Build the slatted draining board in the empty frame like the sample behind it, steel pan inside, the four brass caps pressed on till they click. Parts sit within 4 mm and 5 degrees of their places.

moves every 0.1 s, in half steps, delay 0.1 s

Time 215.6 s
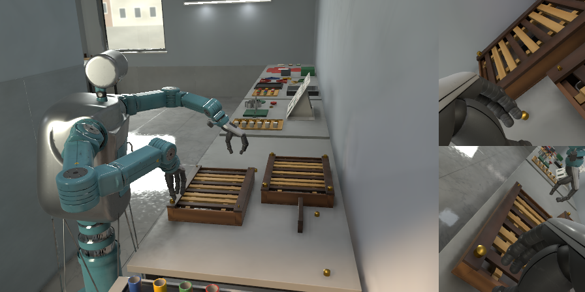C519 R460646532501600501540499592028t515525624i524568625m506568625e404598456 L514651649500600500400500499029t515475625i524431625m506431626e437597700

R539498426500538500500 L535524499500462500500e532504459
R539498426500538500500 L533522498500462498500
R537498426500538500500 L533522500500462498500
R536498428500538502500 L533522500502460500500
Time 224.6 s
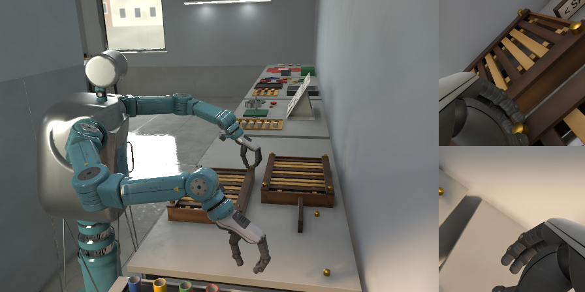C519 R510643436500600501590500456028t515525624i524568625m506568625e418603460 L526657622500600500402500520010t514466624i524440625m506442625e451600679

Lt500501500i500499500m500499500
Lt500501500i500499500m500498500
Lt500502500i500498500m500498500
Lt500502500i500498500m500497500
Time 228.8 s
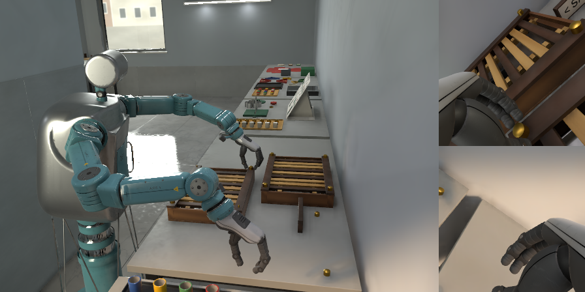C519 R510643436500600501590500456028t515525624i524568625m506568625e417603460 L526657622501600501402500520018t515470624i523437625m507437626e451601679

Lt500495500i500505500m500506500
Lt500496500i500505500m500505500
Lt499500500i500503500m500506500
Lt500498499m500501499
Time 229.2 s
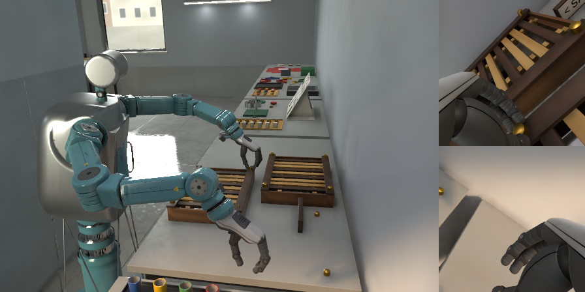C519 R510644436500600501590500456028t515525624i524568625m506568625e417603460 L526657622501600501402500520012t515468625i524440626m507441626e451601679

Lt500493498i499503499m499502498
Lt501489496i499505498m499504497
Lt501488497
Li499505498m500505498
L500496500t501490497i499506498
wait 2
L500496500t501493498i499504499m500504499
Lt500497500i500501500m500501500
Lt500501500i500499500m500499500
Lt500501500i500499500
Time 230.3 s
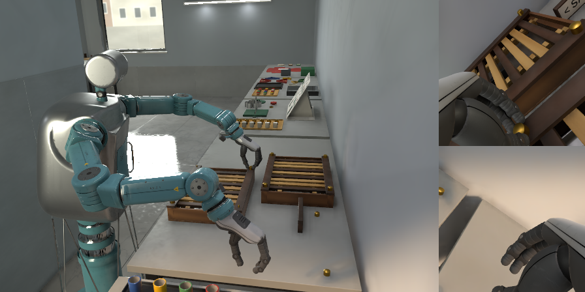C519 R510643436500600501590500456028t515525624i524568625m506568625e417603460 L526657622501600501402500520012t515467625i524439626m506440626e451601679

Lt500502499i500498499m500498499
Lt500502500i500498500m500497500
Lt500505500i500495500m500494500
Lt500505500i500495500m500494500
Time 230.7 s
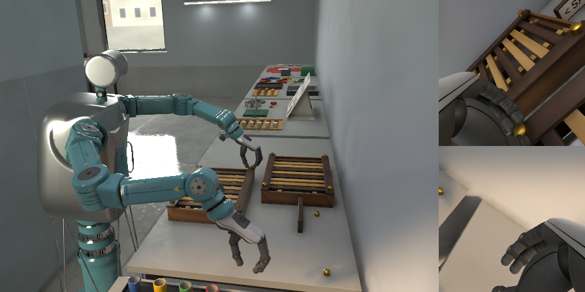C519 R510643436500600501590500456028t515525624i524568625m506568625e417603460 L526657622501600501402500520016t515469624i524437625m506438625e451600679

Li500496500
Lt500502500
R499500504 L500498500m500499500
R490502518 L500488500
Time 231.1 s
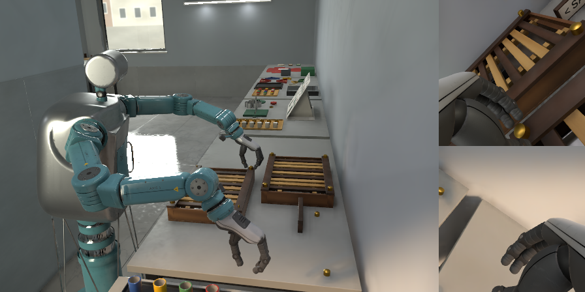C519 R510644436500600501590500456028t515525624i524568625m506568625e417603460 L526657622501600501402500520026t515474624i524433625m506433625e451600679

R481504537500498500500 L500474500
R468506559500496500500 L500458500
R461508576500494500500 L500446500
R455512585500492500500 L500444500
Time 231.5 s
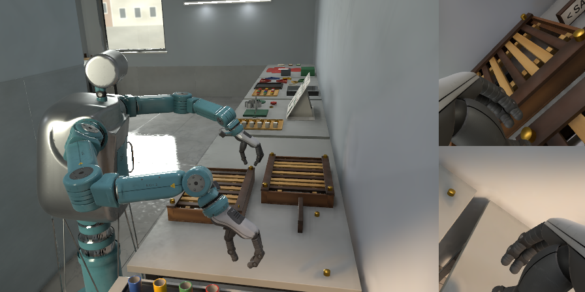C519 R505645446500600500591500457028t515525624i524568625m506568625e409600457 L526650622501600501402500520026t515474624i524432625m506432625e451597680

R454514589500490500500 L500452500
R457516587502490502500 L500472500
R460518578502492502500
R468516561
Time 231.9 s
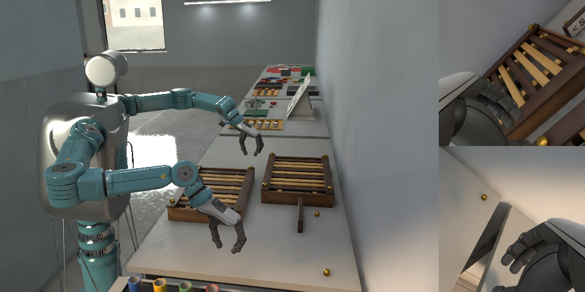C519 R496648464500600500593500464028t515525624i524568625m506568625e401596455 L526642622501600501402500520026t515474624i524432625m506432625e451594680

R477514544500498500500
R487508524500498500500
hold
hold
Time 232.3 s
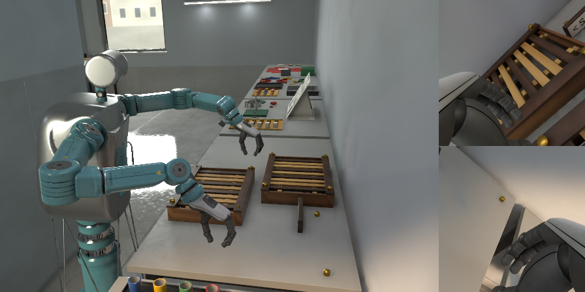C519 R491650472500600500594500465028t515525624i524568625m506568625e399596455 L526642622501600501402500520026t515474624i524432625m506432625e451594680

hold
B502498505
B508492518
B516484535
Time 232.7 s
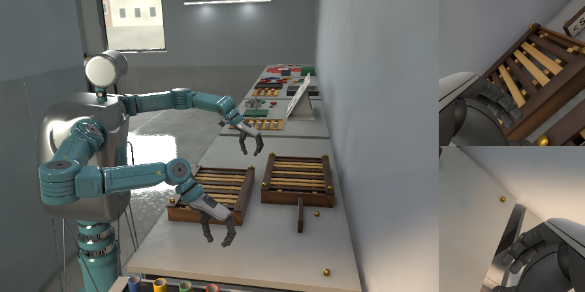C519 R495649474500600500595500468028t515525624i524568625m506568625e404596454 L526641625501600501402501518026t515474624i524432625m506432625e450594680

B523478550
B526476557
B526476557
B522479549
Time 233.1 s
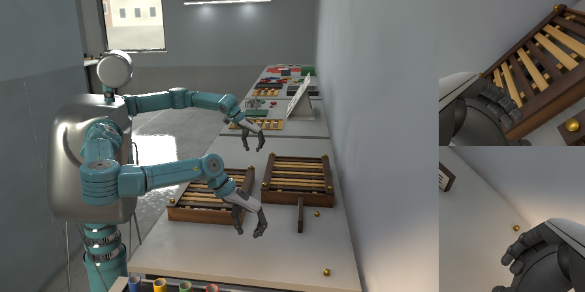C519 R521650486500600500598500482028t515525624i524568625m506568625e438596454 L530642640500600501400500503026t515474624i524432625m506432625e445594684

B515485534
B507494516
hold
hold
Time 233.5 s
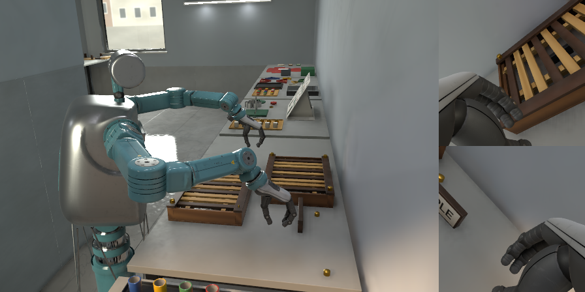C519 R536650496500600500600500490028t515525624i524568625m506568625e451596456 L531642649500600501400500495026t515474624i524432625m506432625e443594686

hold
hold
hold
hold
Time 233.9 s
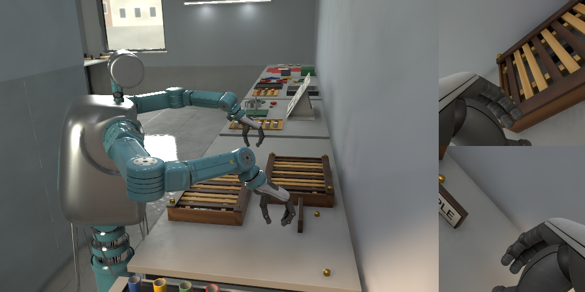C519 R535650495500600500600500490028t515525624i524568625m506568625e450596456 L530642649500600501400500495026t515474624i524432625m506432625e443594686

R513500486
R526500468500502500500
R542500453500506500500
R550500442500506500500
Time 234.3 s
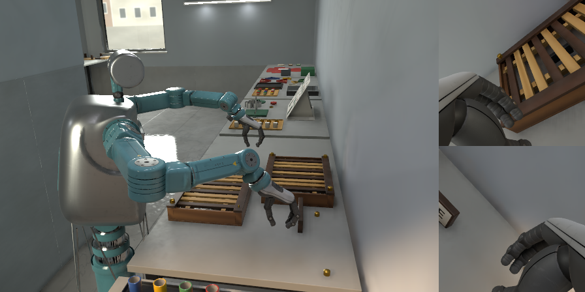C519 R540650489500600500599500488028t515525624i524568625m506568625e452597456 L530642649500600501400500495026t515474624i524432625m506432625e443594686

R558500434500508500500
R563498429500508500500
R560498432500508500500
R553500439498508498500
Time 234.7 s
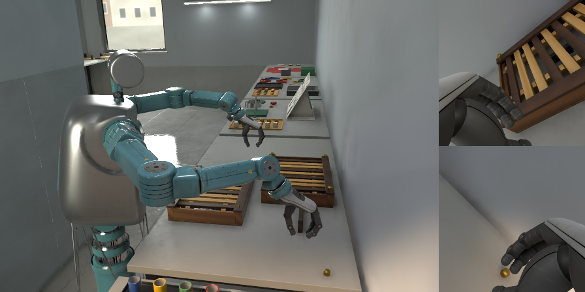C519 R554650473499600501598501482028t515525624i524568625m506568625e459602460 L530642649500600501400500495026t515474624i524432625m506432625e443594686

R542500453
R529500465
R516498481
hold
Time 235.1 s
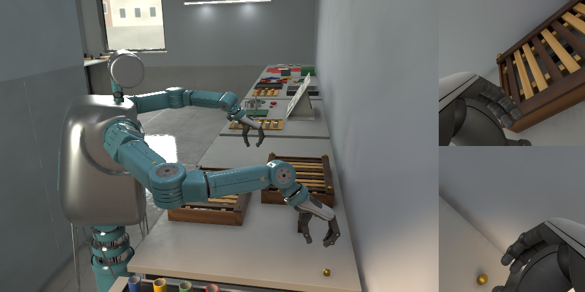C519 R560650467500600500598500481028t515525624i524568625m506568625e463604464 L530642649500600501400500495026t515474624i524432625m506432625e443594686

R500500500500502500500
hold
hold
R508522500
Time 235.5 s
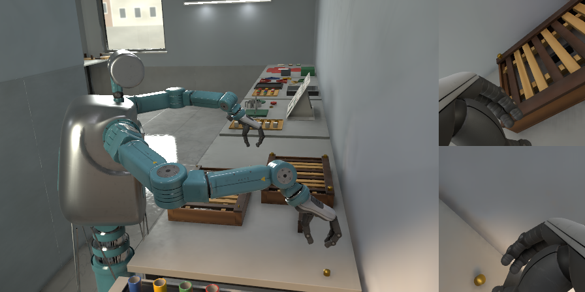C519 R560650467500600500598500480028t515525624i524568625m506568625e463604464 L530642649500600501400500495026t515474624i524432625m506432625e443594686

R517546497
R525568495
R529578496
R521574496498500500500
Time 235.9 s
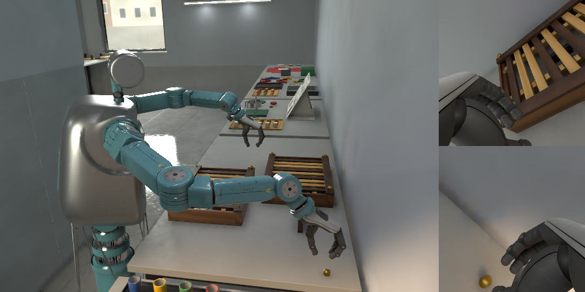C519 R564663466500600500598500480028t515525624i524568625m506568625e468610469 L530642649500600501400500495026t515474624i524432625m506432625e443594686

R511562498
R504542499
R500528500
R500512498
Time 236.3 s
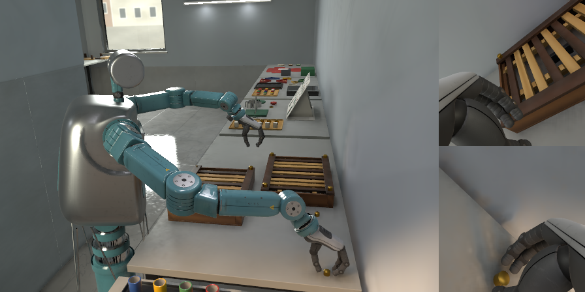C519 R566673466500600500598500480028t515525624i524568625m506568625e470614472 L530642649500600501400500495026t515474624i524432625m506432625e443594686

R500504500
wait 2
Rt500504500i500495500m500495500
hold
Rt500504500i500495500m500495500
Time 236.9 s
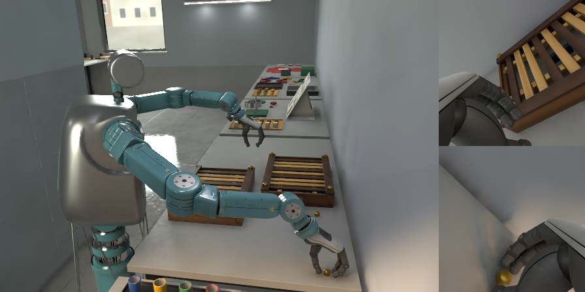C519 R566673466500600499598500480021t515528624i524564625m506564625e470615472 L530642649500600501400500495026t515474624i524432625m506432625e443594686

Rt500503500i500495500m500495500
Rt500503500i500495500m500495500
Rt500503501i500494500m500495500
Rt500503501i500494500m500495500
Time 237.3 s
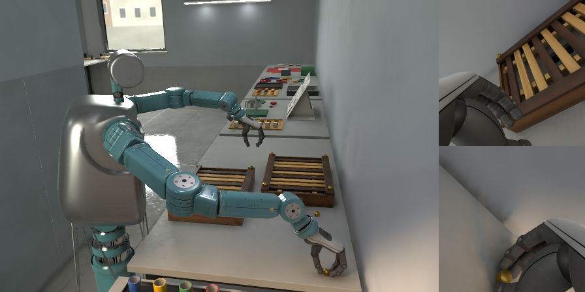C519 R566673466500600500598500480014t515531624i524560626m506559626e470614472 L530642649500600501400500495026t515474624i524432625m506432625e443594686

Rt500499500i500494500m500499500
Rt500503499i499498499m500498499
Rt500508497i499498498m500496497
Rt501513496i499497498m500495497
